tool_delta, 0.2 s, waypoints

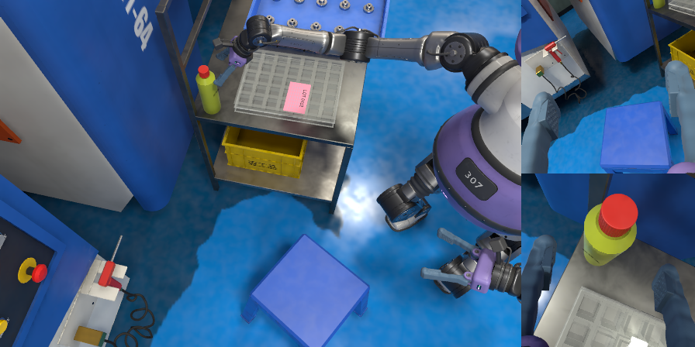R -176 1116 937, -63 78 1, 2 0 100, 92. L 354 988 284, -84 28 46, 52 16 84, 100. Camera 1989, -4 89 45, 100 4 0

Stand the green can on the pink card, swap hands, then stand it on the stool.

R499499536 L500500500
